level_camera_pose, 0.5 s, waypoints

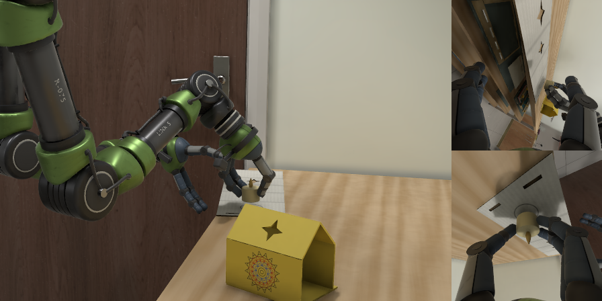R 58 420 1510, 21 91 35, -86 0 51, 30, tips 0 -23 145, 12 23 146, -12 24 146. L -26 452 1680, 78 46 -44, 38 -89 -26, 126, tips 0 75 145, 12 -74 147, -12 -74 146. Base. Camera 465, 0 22 98, 100 -2 0
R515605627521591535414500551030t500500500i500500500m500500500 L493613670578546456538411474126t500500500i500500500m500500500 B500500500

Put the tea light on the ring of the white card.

R515605627521591535414500551015t500512496i500490497m500490497 L492615696600502499502400498126t500499500
